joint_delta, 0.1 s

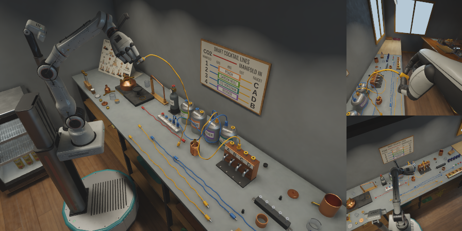R joints -1 -13 76 -73 98 57, 532 -146 1509, 51 -10 -85, 8 -98 16, 1, tips 25 50 154, 26 82 156, 9 64 89, -14 62 79, -32 60 72. Torso joints 540. Base. Camera 480 -1312 2029, 13 78 -61, 98 -21 -6

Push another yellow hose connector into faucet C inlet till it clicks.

R445485536463579527499t503522489i505478487m500500500r500500500l501500500 B500500500
